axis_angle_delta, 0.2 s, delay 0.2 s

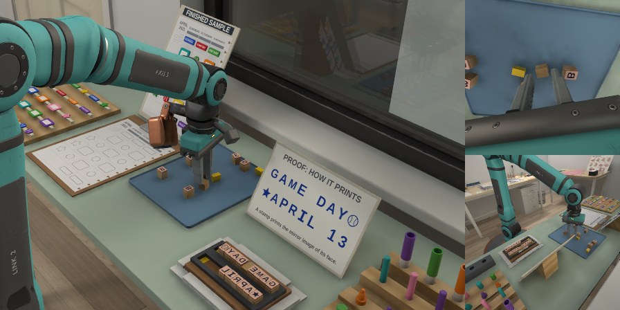R 619 -1 780, 0 0 -100, -100 -5 0, 29. Camera -314 -647 1536, 72 44 -53, 53 -85 2

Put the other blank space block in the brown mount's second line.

position: 0.0 0.0 -1.2; rotation: 0.16 0.04 0.99 0.1
